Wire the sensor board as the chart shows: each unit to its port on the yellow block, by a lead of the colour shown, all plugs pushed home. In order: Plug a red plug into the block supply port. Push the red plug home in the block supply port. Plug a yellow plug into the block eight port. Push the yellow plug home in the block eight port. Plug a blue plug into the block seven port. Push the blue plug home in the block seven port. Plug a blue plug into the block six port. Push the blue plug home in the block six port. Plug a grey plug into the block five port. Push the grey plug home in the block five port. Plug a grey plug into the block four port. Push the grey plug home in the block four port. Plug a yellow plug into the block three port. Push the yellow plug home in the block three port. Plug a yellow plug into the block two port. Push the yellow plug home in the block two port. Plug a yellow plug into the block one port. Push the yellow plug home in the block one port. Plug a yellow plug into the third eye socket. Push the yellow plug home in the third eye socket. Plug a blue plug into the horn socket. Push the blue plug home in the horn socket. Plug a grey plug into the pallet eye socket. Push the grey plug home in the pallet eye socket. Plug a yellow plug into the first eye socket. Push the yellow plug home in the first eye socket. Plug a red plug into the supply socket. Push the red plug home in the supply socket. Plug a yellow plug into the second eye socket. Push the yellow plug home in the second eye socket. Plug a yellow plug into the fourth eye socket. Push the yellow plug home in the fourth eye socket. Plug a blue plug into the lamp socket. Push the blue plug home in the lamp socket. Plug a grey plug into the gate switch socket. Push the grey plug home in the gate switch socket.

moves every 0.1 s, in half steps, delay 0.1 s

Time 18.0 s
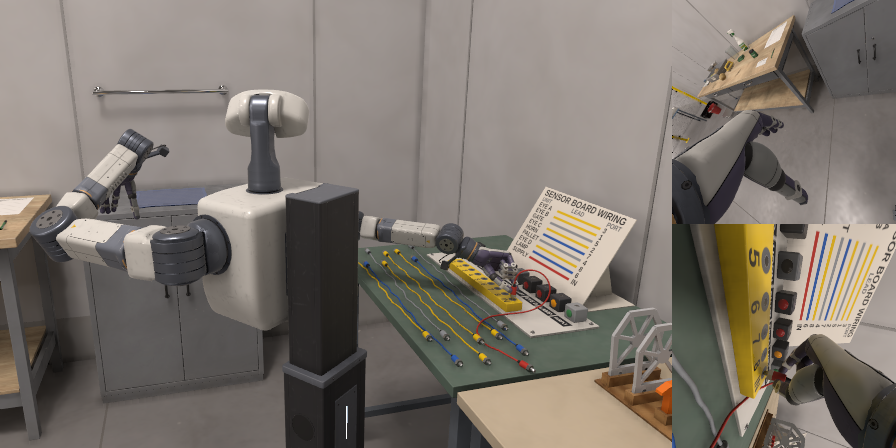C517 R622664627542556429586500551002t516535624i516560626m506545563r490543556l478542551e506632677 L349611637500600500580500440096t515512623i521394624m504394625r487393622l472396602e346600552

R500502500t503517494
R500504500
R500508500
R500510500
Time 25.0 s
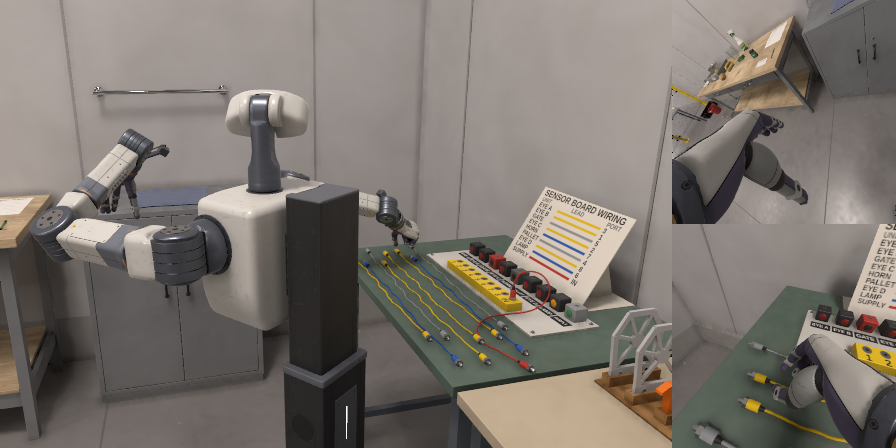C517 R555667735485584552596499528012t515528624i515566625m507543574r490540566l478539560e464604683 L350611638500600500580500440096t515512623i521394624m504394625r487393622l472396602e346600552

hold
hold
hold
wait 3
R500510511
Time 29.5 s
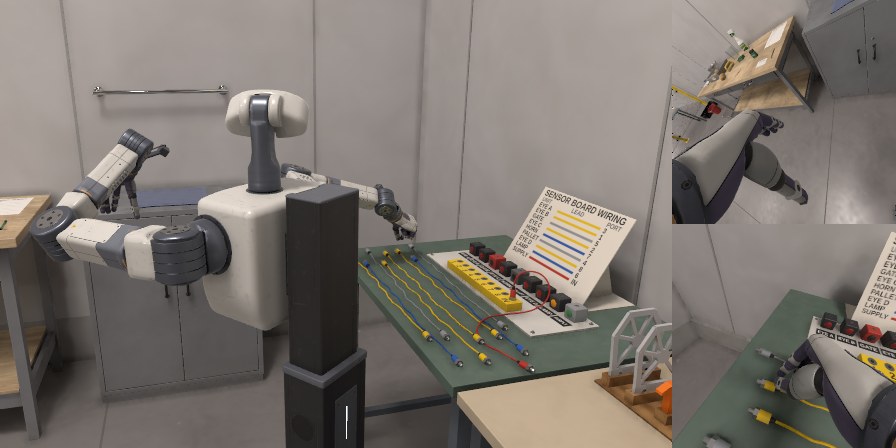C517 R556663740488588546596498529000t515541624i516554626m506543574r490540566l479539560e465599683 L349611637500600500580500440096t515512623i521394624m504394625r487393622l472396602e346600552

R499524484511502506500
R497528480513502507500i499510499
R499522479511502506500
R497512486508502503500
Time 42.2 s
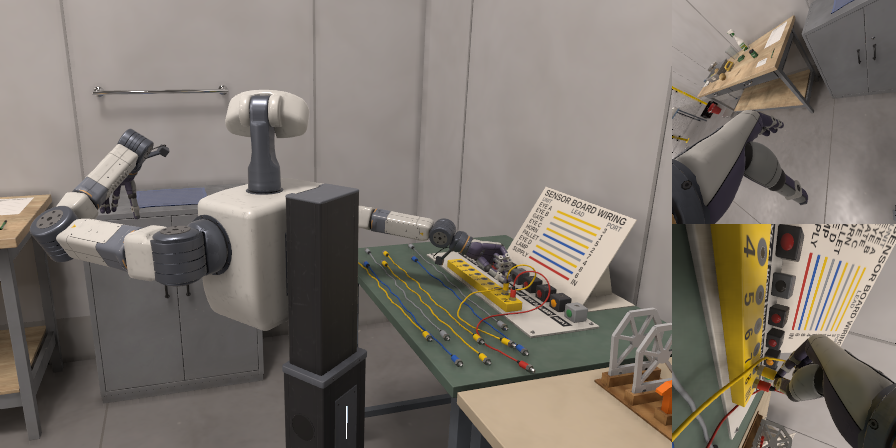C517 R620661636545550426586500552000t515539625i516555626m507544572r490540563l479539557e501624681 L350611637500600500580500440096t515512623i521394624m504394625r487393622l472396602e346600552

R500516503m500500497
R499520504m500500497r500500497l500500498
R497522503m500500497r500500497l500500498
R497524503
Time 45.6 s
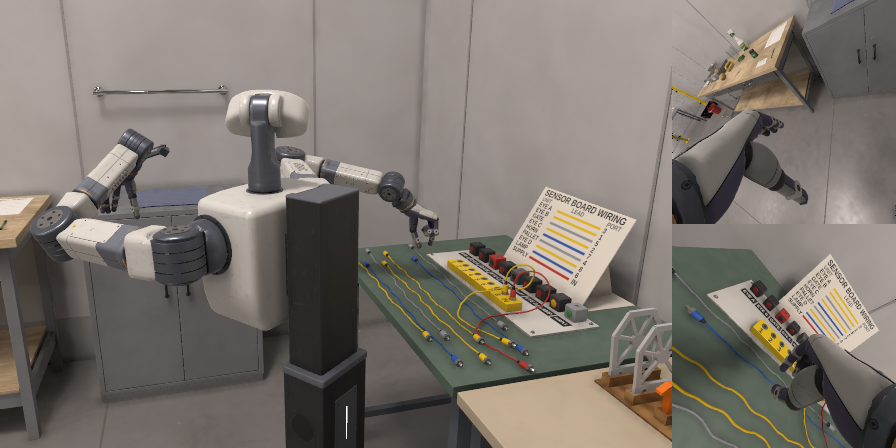C517 R565648678510599494592493538012t515528624i515566625m506544575r490540566l479539560e460585681 L350611637500600500580500440096t515512623i521394624m504394625r487393622l472396602e346600552

R433520540534504514500
R432520542534504514500
R433524540534504514500
R433530538534504514500
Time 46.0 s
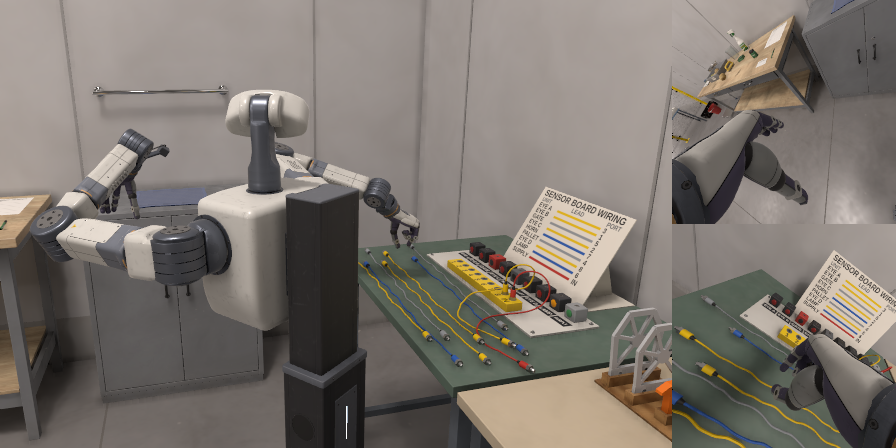C517 R550652688499598518594495533012t515528624i515566625m506544575r490540566l479539560e451582676 L350611637500600500580500440096t515512623i521394624m504394625r487393622l472396602e346600552

R436538538534504514500
R437542539534504514500
R440546536532504516500e470534487
R443548533532504516500e477538488
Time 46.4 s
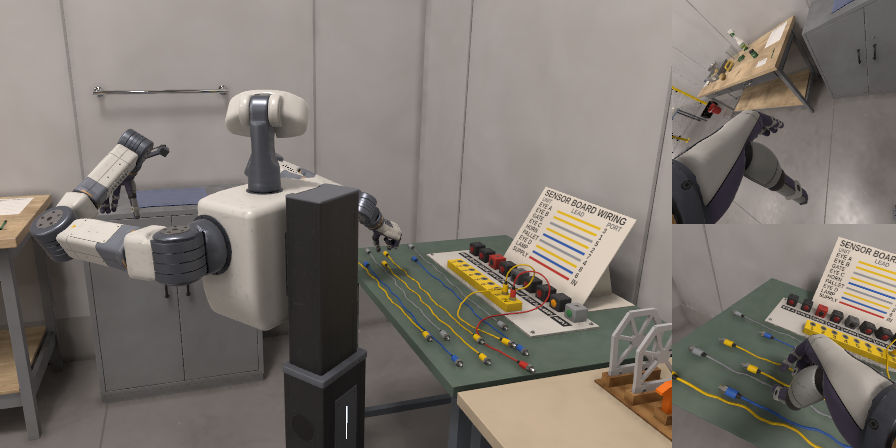C517 R536659697490590542596497529012t515528624i515566625m506544575r490540566l479539560e443586673 L350611637500600500580500440096t515512623i521394624m504394625r487393622l472396602e346600552

R454546528525502512500e479540490
R464538521517502506500e482538487
R480522511508502503500
hold
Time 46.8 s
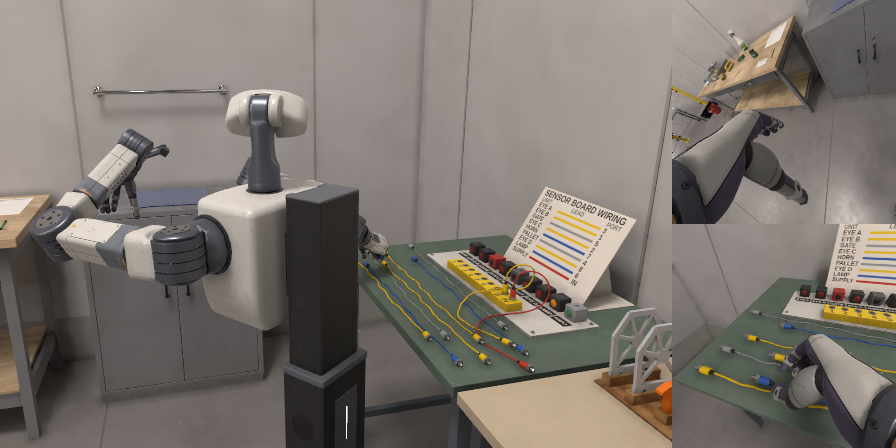C517 R525668703484580559596499527012t515528624i515566625m506544575r490540566l479539560e438594670 L350611638500600500580500440096t515512623i521394624m504394625r487393622l472396602e346600552

hold
hold
hold
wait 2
R500510511
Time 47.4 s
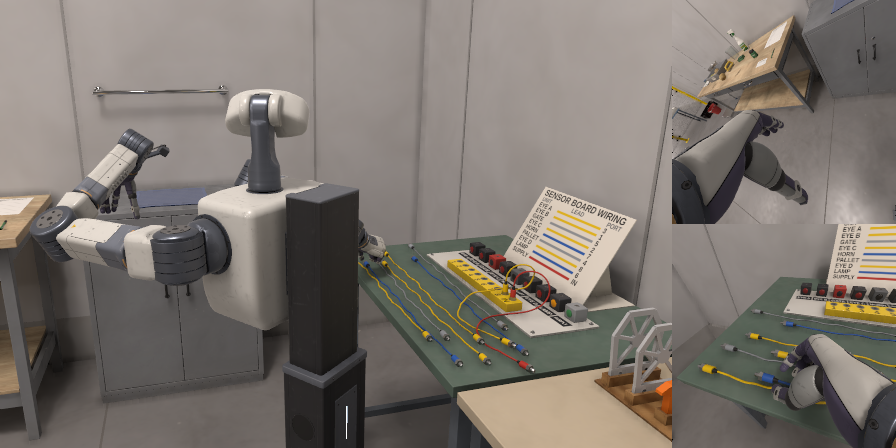C517 R524669704484579560596500526012t515528624i515566625m506544575r490540566l479539560e437595669 L350611637500600500580500440096t515512623i521394624m504394625r487393622l472396602e346600552

R500520523
R497526528
R497526525
R497524520
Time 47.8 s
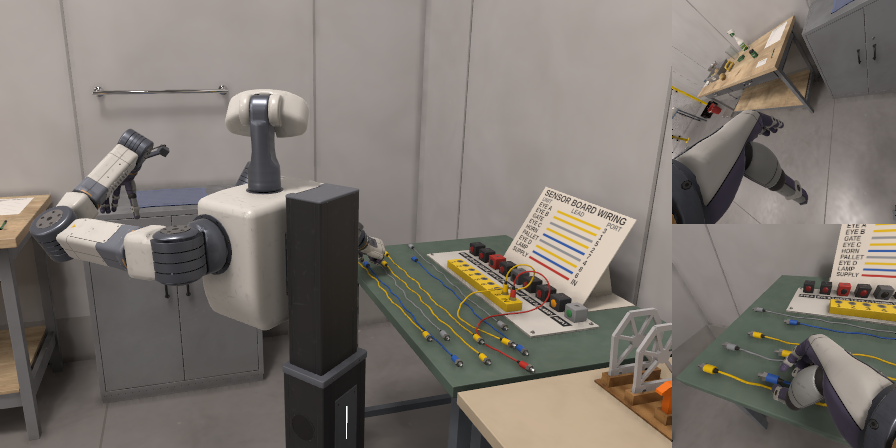C517 R524672708484579559596500526012t515528624i515566625m506544575r490540566l479539560e438597670 L350611637500600500580500440096t515512623i521394624m504394625r487393622l472396602e346600552

R500522511
R500520506
R500516503
hold
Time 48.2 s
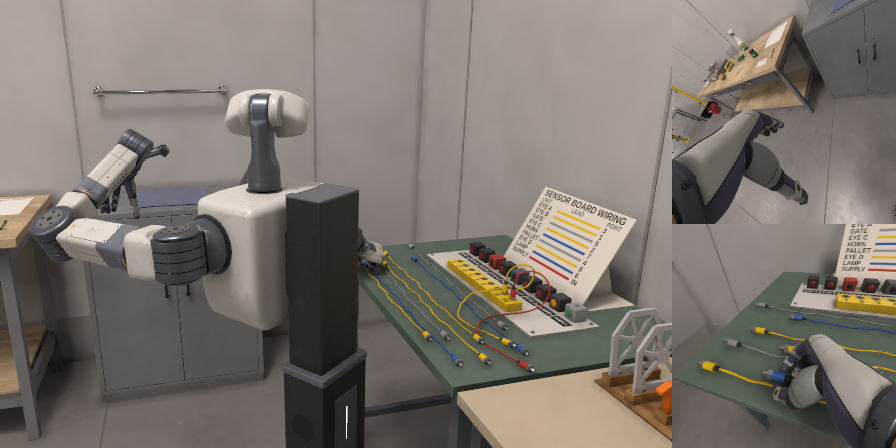C517 R524677711484579559596500526012t515528624i515566625m506544575r490540566l479539560e438601670 L350611637500600500580500440096t515512623i521394624m504394625r487393622l472396602e346600552

hold
Rt499500500
Rt499504499i500495499m500500499r500500499l500500499
Rt500509498i501490498m500500497r500500497l500500497
Rt500515496i502485496
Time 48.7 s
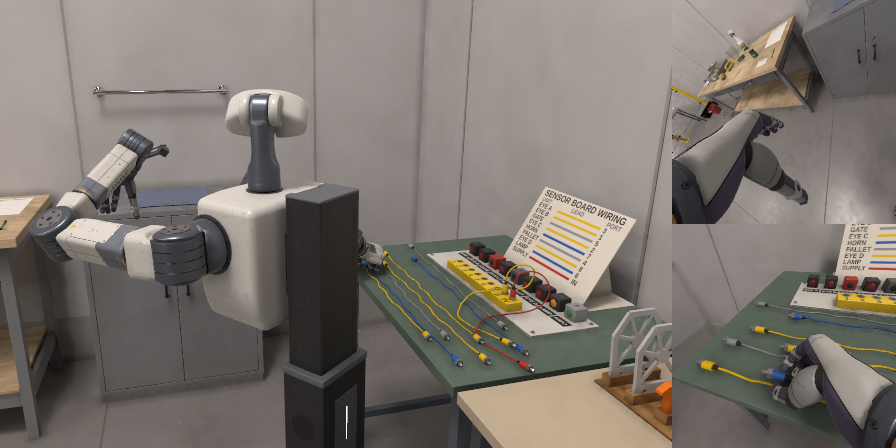C517 R524677711484579560596500526011t516529624i515565625m506544574r490540566l479539560e438602670 L350611637500600500580500440096t515512623i521394624m504394625r487393622l472396602e346600552

R500502500500500500500t500515496i502486496m500500497r500500497l501500497
Rt500514496i502487496m500500497r500500497l501500498
Rt500514496m500500497r500500497l500500498
Rt500515495i502486495m500500497r500500497l500500498
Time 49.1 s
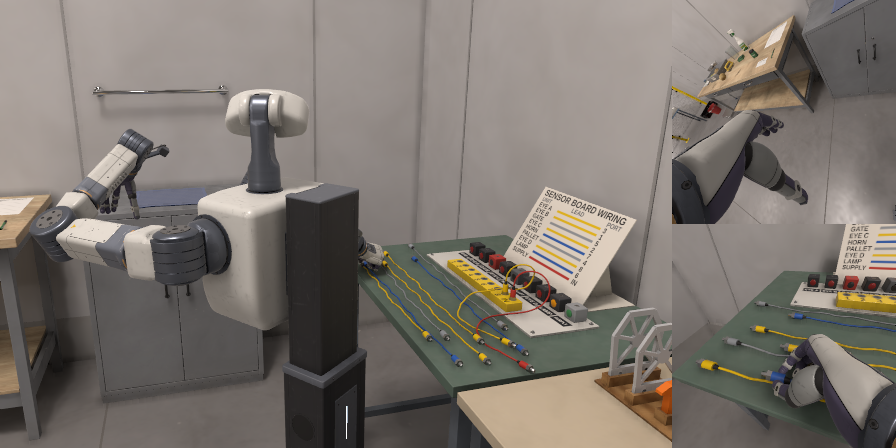C517 R524678711484579560596500526002t517534623i516559624m507544570r490540562l479539556e438602670 L350611637500600500580500440096t515512623i521394624m504394625r487393622l472396602e346600552

Rm500500497r500500497l500500498
Rm500500497l500501498
hold
Rt500515495m500500497r500501498l500501498
hold
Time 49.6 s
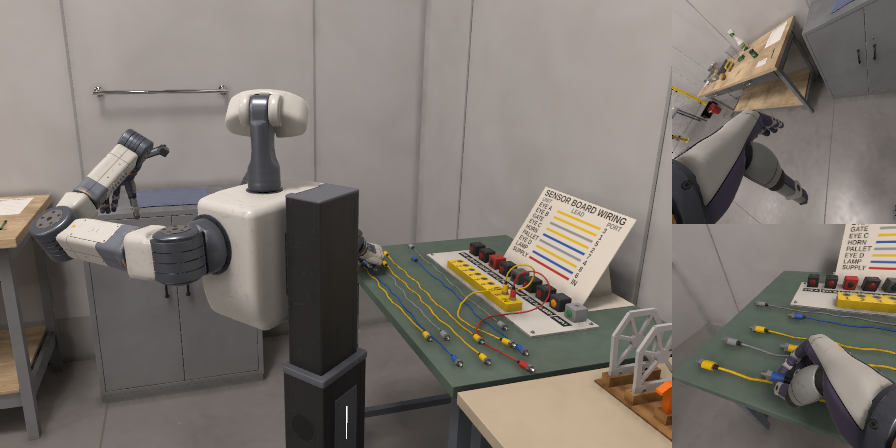C517 R524678711484579560596500526002t517534623i516559624m507544565r491540558l479541552e438602670 L350611637500600500580500440096t515512623i521394624m504394625r487393622l472396602e346600552

R501500501
R503486500m500501499r499501499l500501499
R507468499t500513496i502488496m500501499
R513448499492498497500t500507498i501493498r499502499e510438507
R516434496483498494500t500505499i501495499e516416504
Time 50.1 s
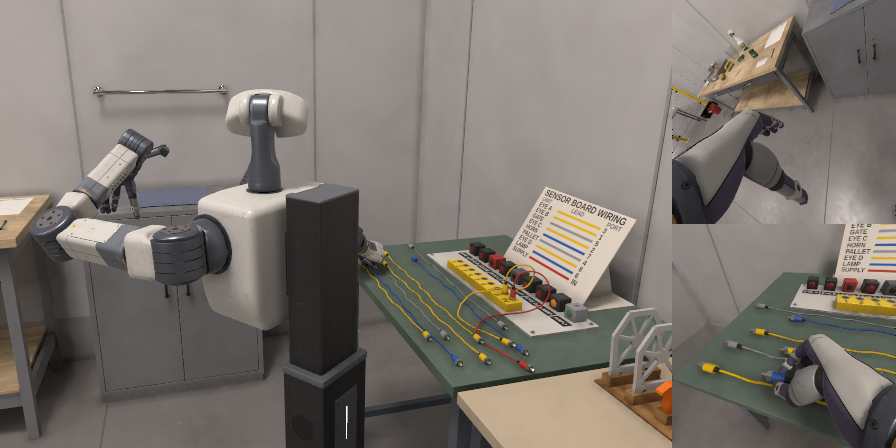C517 R525675711484579560596500526003t516534623i516559625m507545563r490541556l478542551e438599670 L350611638500600500580500440096t515512623i521394624m504394625r487393622l472396602e346600552

R527420488476496490500e517396500
R536414476469496486500i501494498
R547420459465496484500t500507499i501493498
R553434448466496486500t500508498i501492498
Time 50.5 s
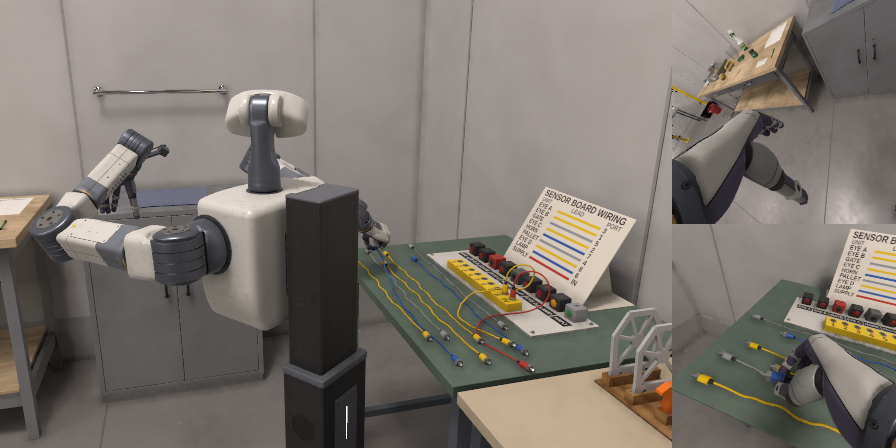C517 R530659708489589545596498529004t516534624i516560625m507545563r490542556l478542551e442579670 L350611638500600500580500440096t515512623i521394624m504394625r487393622l472396602e346600552

R559452437466494486500t500507498i501493498
R560468430465494484500t501508498
R561480426465496484500t501507498
R560488424465496484500t501508498
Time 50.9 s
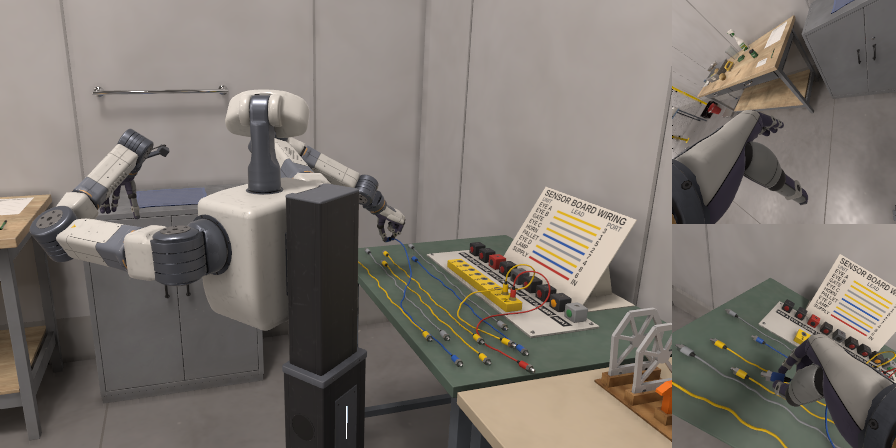C517 R543648693498598521594495533003t515534624i516560625m507545563r490542556l478542551e449566670 L350611637500600500580500440096t515512623i521394624m504394625r487393622l472396602e346600552

R562490423465494484500t501509497i502490497e532512522
R562490423465494484500t501508498i501492498r500501500e532520524
R562490423466496486500
R564492423466496486500t501509497i501490497
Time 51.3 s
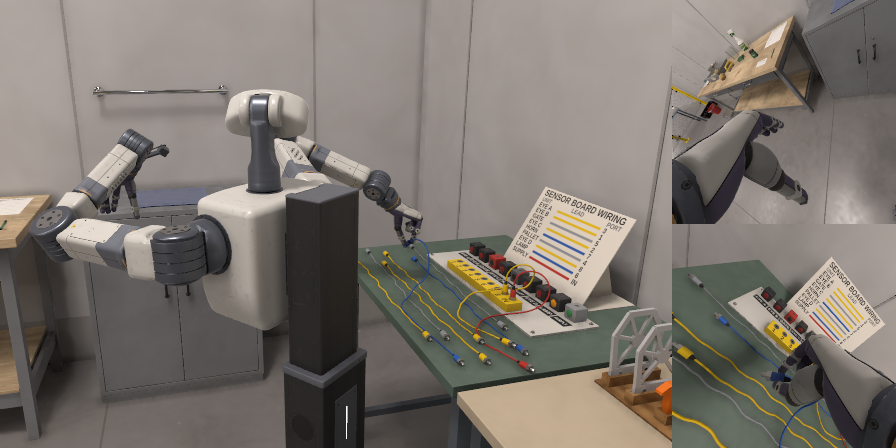C517 R556646676509600495592494539003t516534624i516560625m507545563r490543556l478542551e455569674 L350611637500600500580500440096t515512623i521394624m504394625r487393622l472396602e346600552

R570494429465494484500t501511497i502488496
R574496436465494484500t501513496i502487495
R581498446465496484500t501514495i502485494
R587500451465496484500t501516494i502484494
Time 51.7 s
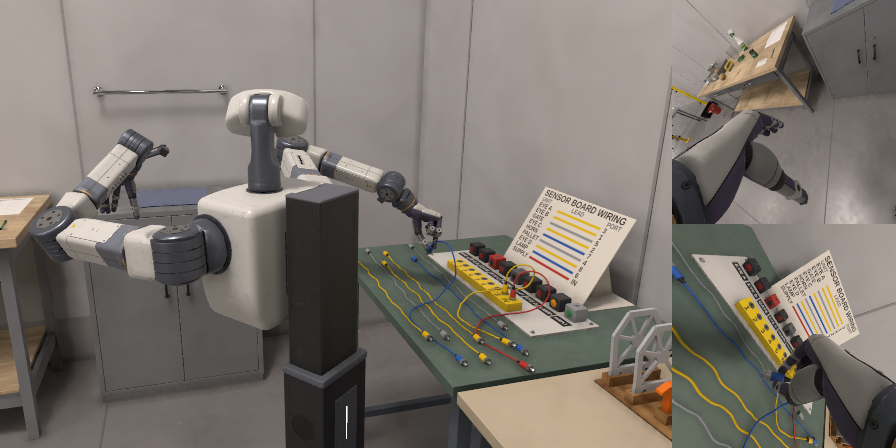C517 R571644660520594471590494544003t516535624i516559625m507545563r490543556l478542551e465579681 L350611637500600500580500440096t515512623i521394624m504394625r487393622l472396602e346600552

R592504463466496486500
R596508473468494484500
R599514481465494484500i503484494
R598518485465494484500
